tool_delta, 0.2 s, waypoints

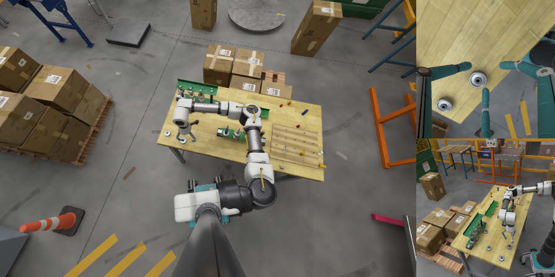R -141 974 380, 1 100 0, -9 0 -100, 62, tips 0 -37 199, 32 19 199, -32 19 199. Base. Camera 1046, 0 93 36, 100 0 0

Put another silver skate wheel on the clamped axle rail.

R460504521501499500501t500500500i501500500m499500500
